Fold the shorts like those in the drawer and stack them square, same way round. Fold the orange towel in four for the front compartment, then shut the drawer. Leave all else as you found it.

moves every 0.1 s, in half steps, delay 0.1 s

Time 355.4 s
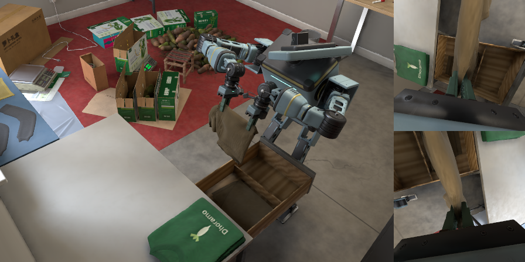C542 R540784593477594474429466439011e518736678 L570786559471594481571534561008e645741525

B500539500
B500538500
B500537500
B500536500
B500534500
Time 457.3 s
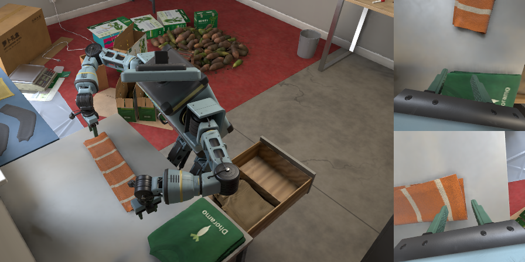C542 R366838607506600493440509580055e365758684 L458816461497599514583495556054e535760465

R502504502500506500500 L505500497502500500500
R500502500
hold
hold
R500504500
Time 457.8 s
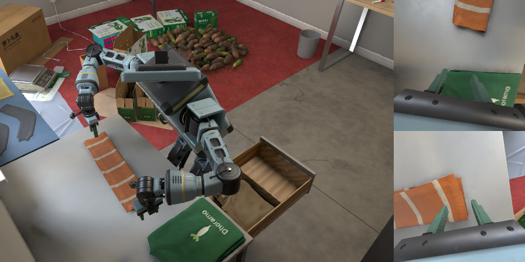C542 R367839607505600492445509583055e365759684 L459816460497599515583495556054e536760465

R500510498
R503518496
R505524497
R505526497
R502524498
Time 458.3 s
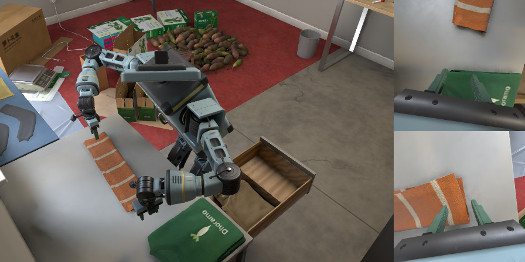C542 R367843606505600493445509583055e365760683 L459816460497599515583495556054e536760465

R502522498
R500518498
R498514500
R500510500
hold
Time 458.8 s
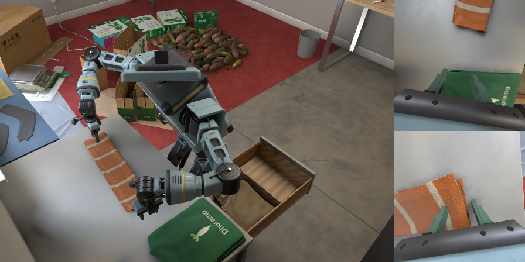C542 R367848606505600493445509583055e364763681 L459816460497599515583495556054e536760465

R500502500
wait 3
R500502500
R500504500
hold
R500504500
hold
hold
R500504500502500500497
R500504500502500500496
R500504502500500500497
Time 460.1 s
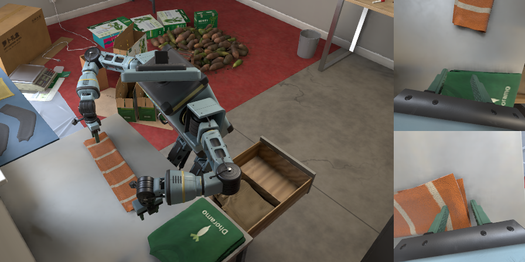C542 R368848606505600493445509583051e364763681 L459816460497599515583495556054e536760465

hold
R500504502500500500497
hold
R500504502502500500497
hold
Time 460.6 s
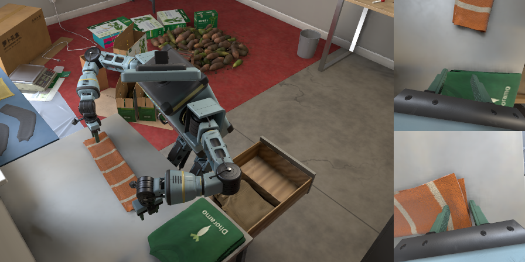C542 R368848606506600492445510583043e364763681 L459816460497599515583495556054e536760465

R498504502502500500497
hold
R500504502502500502497
hold
R500504502502500500497
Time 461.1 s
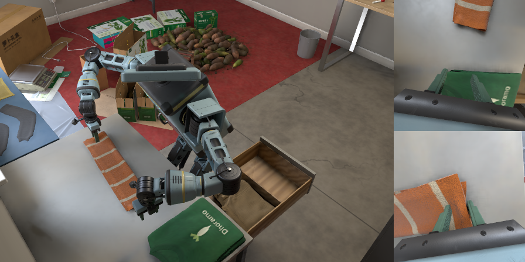C542 R368848606505600492445509583038e364763681 L459816460497599515583495556054e536760465

hold
R498504502500500500497
hold
R500506502502500500497
hold
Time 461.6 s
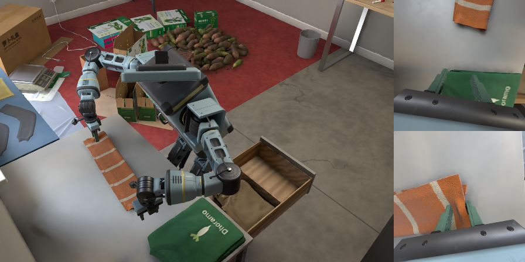C542 R368848606505600492445510583030e364763681 L459816460497599515583495556054e536760465

R500504502502500500497
hold
R497506504502500500497
hold
R500506502502500500497
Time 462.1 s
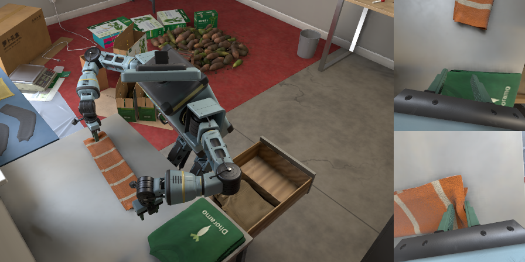C542 R368848606505600492444509583025e364763681 L459816460497599515583495556054e536760465

hold
R500506502500500500497
hold
R497506504502500500497
hold
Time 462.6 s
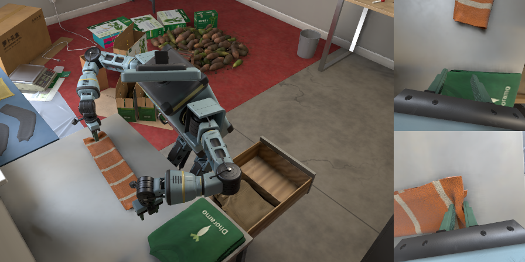C542 R368848606505600492444510583018e364763681 L459816460497599515583495556054e536760465

R500506502502500500497
hold
hold
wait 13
R500506502502500500492
R500506502502500500492
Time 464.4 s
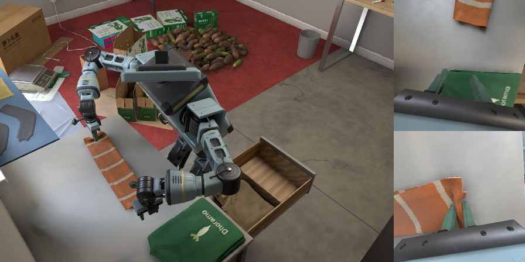C542 R368848606505600492444509583016e364763681 L459816460497599515583495556054e536760465

R499506504500502500493
R499506504500502500494e500494500
R500506502502500500494
R500506502502500500494
R500506502502500500494
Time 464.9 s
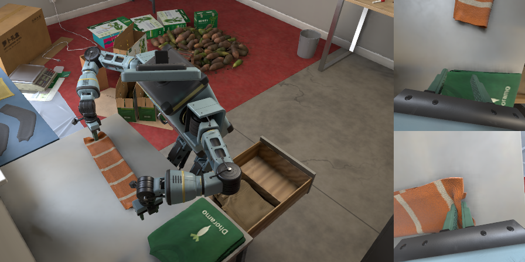C542 R368848606505600492445509583011e364762681 L459816460496599515583495556054e536760465

hold
hold
R500502500
R500494500502500500500
R502486498504500503500
R502478498504500503500
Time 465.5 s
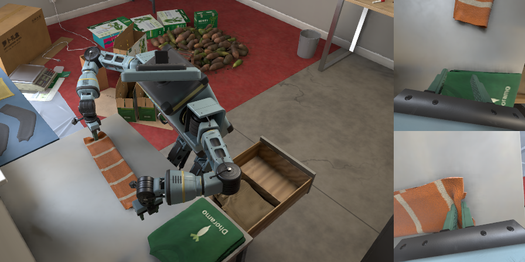C542 R367847606505600493444509583011e364762681 L459816460497599515583495556054e536760465

R503470496504500503500
R505466493506500503500
R508466489508500503500
R510466485507500505500
R513466480507500505500
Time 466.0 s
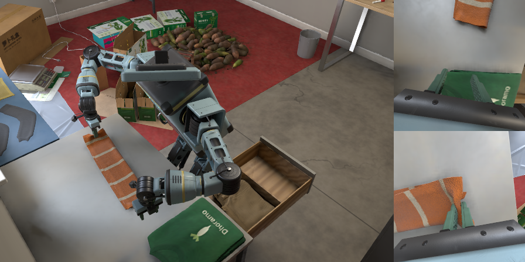C542 R369839604502600497444503583010e363759678 L459816460497599515583495556054e536760465

R516466476507500505500
R518468475509500506500
R521470473509500506500e489474452
R519470473509500506500e492472448
R518472475509500506500e493474452
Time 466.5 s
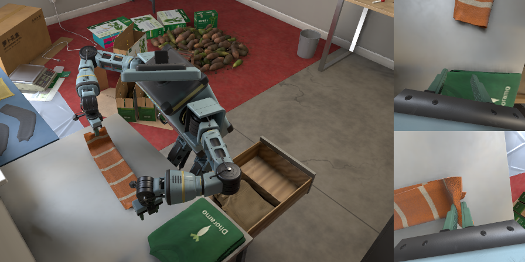C542 R373831598497600505444494583010e360753668 L459816460497599515583495556054e536760465

R516476478508502503500
R513480482506502503500
R508482485504500503500
R506488491504500503500
R503494494
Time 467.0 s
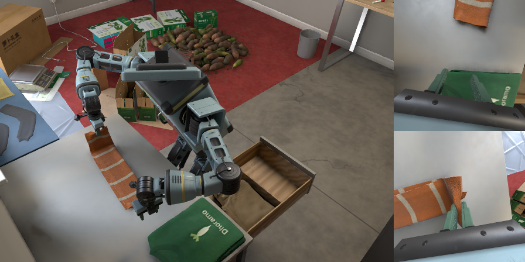C542 R377824592493599511445487583011e359748658 L459816460497599515583495556054e536759465

hold
R500500500
hold
hold
R505498495
R508496489
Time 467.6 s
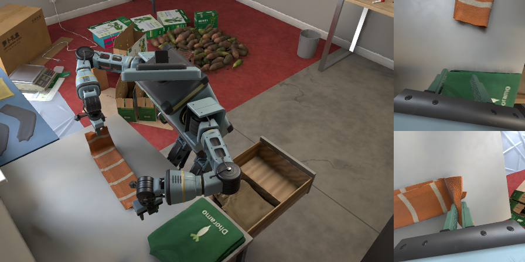C542 R377823592493599512445486583011e359748656 L459816460497599515583495556054e536759465

R510496485
R511496482
R514494478
R516492476
R521492473
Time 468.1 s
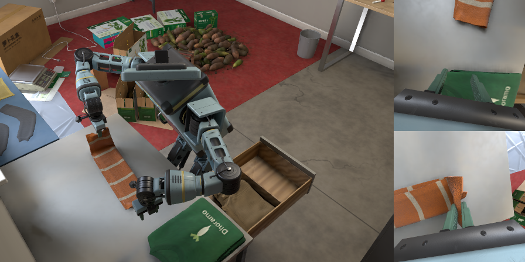C542 R380822587493599512445486583011e359747651 L459816460497599515583495556054e536759465

R521490471
R521490467
R524492463e505486458
R528492462
R529492458498500500500
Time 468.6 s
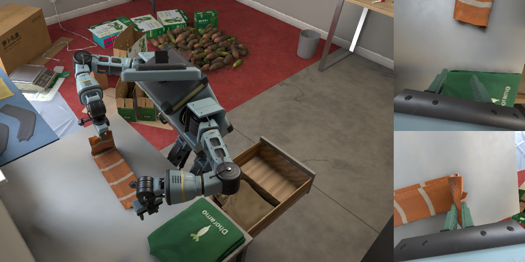C542 R386820578493599511445486583011e360746641 L459816460497599515583494556054e536759465

R530492454
R532494452498500498500
R532496452498500498500
R534498451496500497500
R534500451
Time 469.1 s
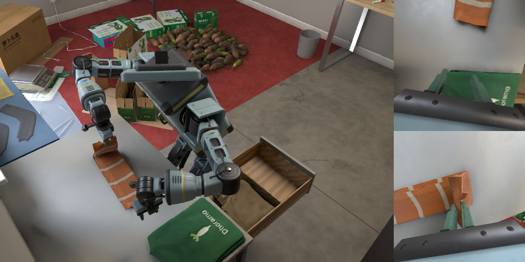C542 R394818566494599510445488583011e362745628 L459816460497599515583495556054e536760465

R534500451496500497500e518496452
R532502450494500497500
R532502450494500497500
R534504451494500497500
R534506453494500497500
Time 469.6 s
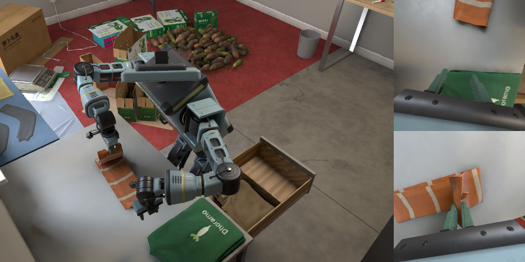C542 R403818552496600506445493583010e367746615 L459816460497599515583495556054e536760465

R532510452492500497500
R532510450493500495500
R532512450493500495500
R532514452491500494500e520514467
R532516452491500494500e519512471
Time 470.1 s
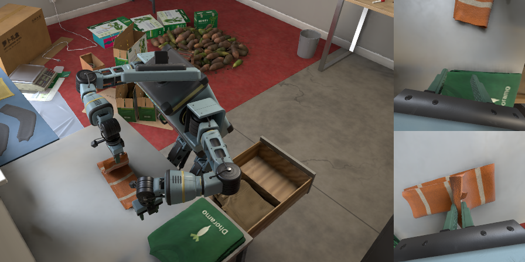C542 R412821539500600500445500583010e372750605 L459816460497599515583495556054e536760465

R532516452491500494500
R532516452491500494500
R532516454491500494500
R529518456493500495500
R529518458493500495500
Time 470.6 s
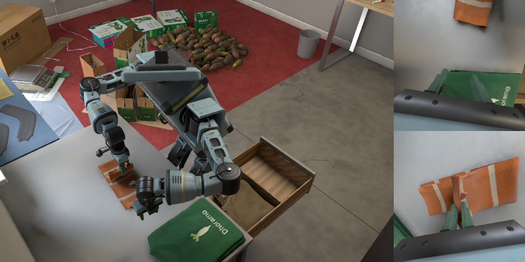C542 R421826527506600492445510583010e377755596 L459816460497599515583495556054e536760465

R529520460493500495500
R526518462492500497500e522514477
R522518465492500497500e522510477
R519516469494500497500
R519516473494500497500
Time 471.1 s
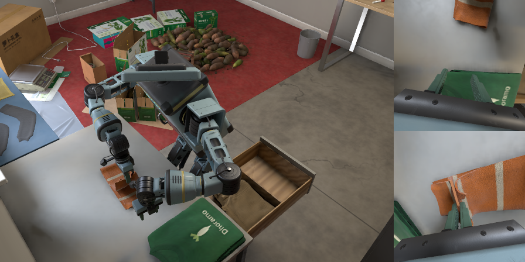C542 R427831516509599486445517582006e383760590 L459816460497599515583495556054e536760465

R518514475496500497500
R516514478496500497500
R513512480496500497500
R511510482496500497500
R511508483496500497500
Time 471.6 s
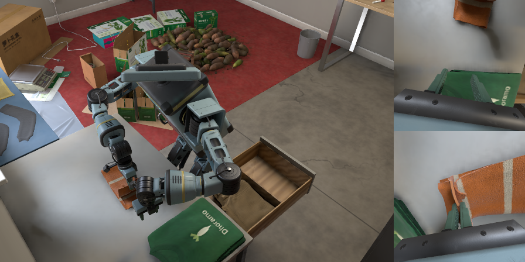C542 R432834510512598483446521581006e388764586 L459816460497599515583495556054e536760465

R508508487
R506506489498500500500
R505504495
hold
R500500500
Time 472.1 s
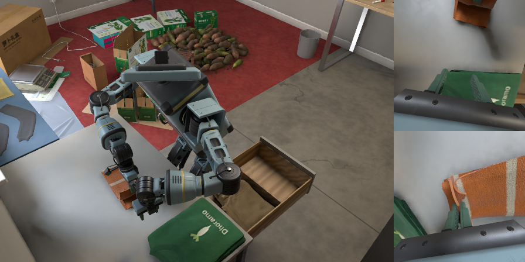C542 R433836508512597481446522581006e390766584 L459816460497599515583495556054e536760465

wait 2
R502502498
R505504497
R509506493
R510508489498500498500
R512510490
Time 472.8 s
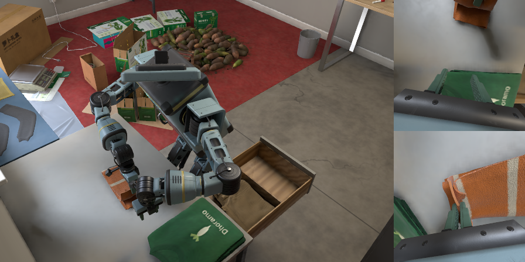C542 R435837506513597481446522581006e391767583 L459816460497599515583495556054e536760465

R512510490498500500500
R512510490498500500500
R511508492
R509506493e507518497
R505506495e504522501
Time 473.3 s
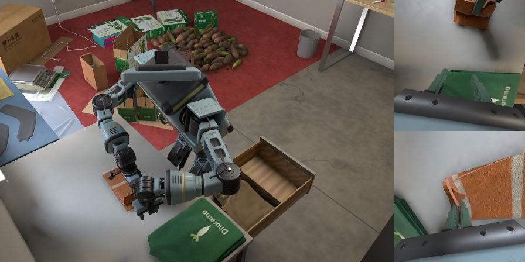C542 R438839504513597480446524581006e394769581 L459816460497599515583495556054e536760465

hold
R502500498498500500500
hold
R500500500
hold
R500500500500500500526
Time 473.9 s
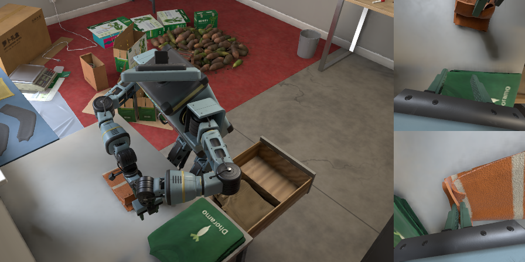C542 R438840503513597480446524581006e395772581 L459816460497599515583495556054e536760465

hold
R500498498498500498500
hold
R500498500496500497500
R502498498
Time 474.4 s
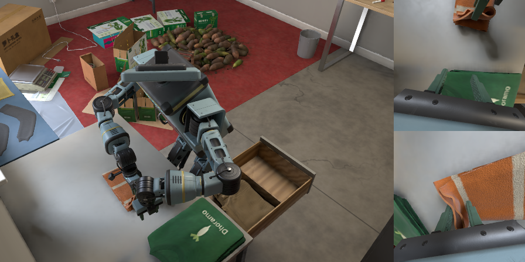C542 R438840503514597479446526580032e394772581 L459816460497599515583495556054e536760465

hold
R500500498498500500500
R500500500
hold
hold
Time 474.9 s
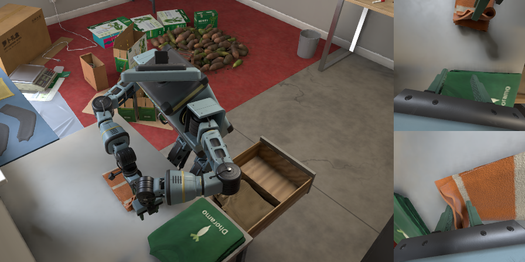C542 R438840503515596477447528580032e393772582 L459816460497599515583495556054e536760465

R500500498
R503500496498500498500
R505500495496500497500
R505500493494500497500
R508498491495500495500
R508498489495500495500
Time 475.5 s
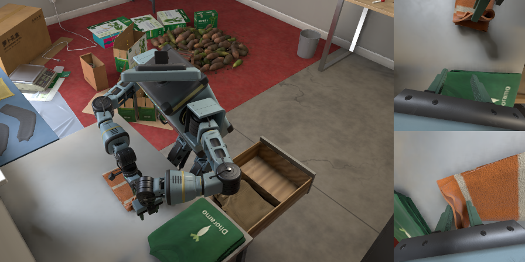C542 R439839502517595475447530579032e393773582 L459816460497599515583495556054e536760465

R508500487493500495500
R510500487493500495500
R510500487493500495500
R510498485491500494500
R510496485491500494500
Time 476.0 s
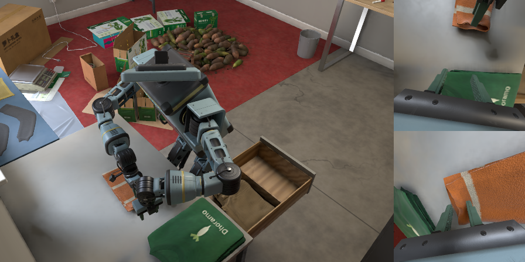C542 R442839499521593469449538577032e394775583 L459816460497599515583495556054e536760465

R510494485493500495500
R510490487492500497500
R508486491494500497500
R503478494496500497500
R498474500
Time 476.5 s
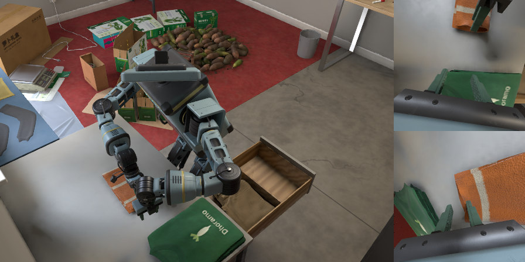C542 R444837495525589463450545574032e394776583 L459816460497599515583495556054e536760465

R493468507502500500500
R490466513504500503500e487470506
R485462518504500503500
R484462522506500503500
R483466520506500503500
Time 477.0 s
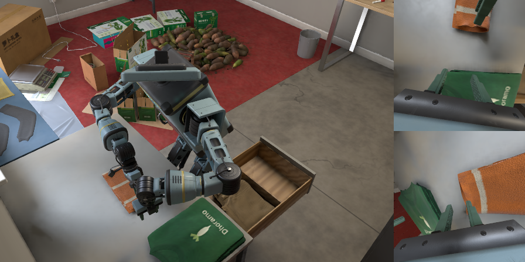C542 R442828497524590464450544575032e391771584 L459816460496599515583495556054e536760465

R487468516506500503500
R488472514506500503500
R490478513504500503500
R492482511504500503500
R495486507
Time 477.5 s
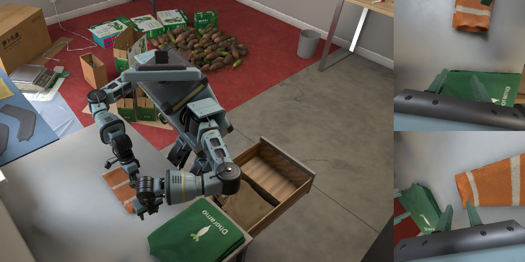C542 R438820502522592468449539577032e387765586 L459816460497599515583495556054e536760465

R497492504
hold
hold
hold
R497500504500496502530 L499500506498500500507
R494500509501492504500 L498502510
